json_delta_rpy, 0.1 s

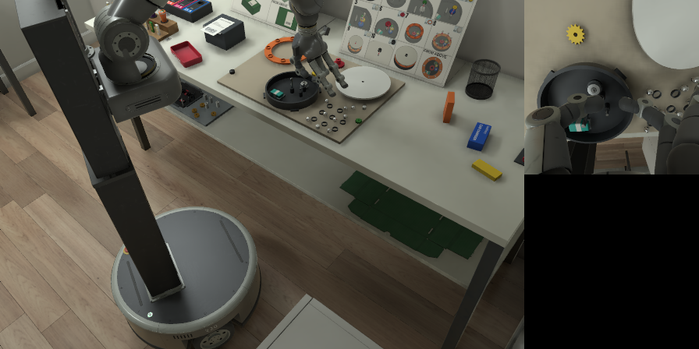R 612 20 907, 2 -3 -100, 30 -95 4, 21, tips 0 -23 158, 30 124 157, 0 21 161, -30 125 157. Base. Camera -29 -1152 1847, 24 65 -72, 90 -43 -9

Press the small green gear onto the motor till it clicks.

{"arm": {"position": {"x": 6.0, "y": -23.4, "z": 0.7}, "rotation": {"roll": 0.0, "pitch": -0.1, "yaw": -1.4}}}
